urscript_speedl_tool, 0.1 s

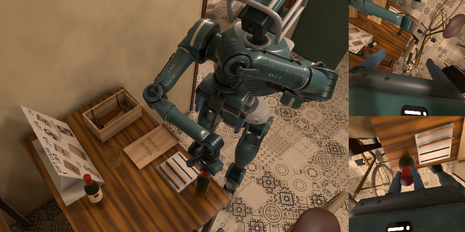R 165 1059 538, 0 100 0, -62 0 78, 27. L 137 604 467, 0 100 0, 82 0 -57, 110. Base. Camera 2025, 3 79 61, 100 -4 0

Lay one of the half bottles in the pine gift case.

speedl(in_tool([0.003, 0.008, -0.150, 0.00, 0.00, 0.00]), a=5) # right
rq_move(255) # right
speedl(in_tool([0.000, 0.000, 0.000, 0.00, 0.00, 0.00]), a=5) # left
rq_move(0) # left
set_base([0.000, 0.000, 0.00])
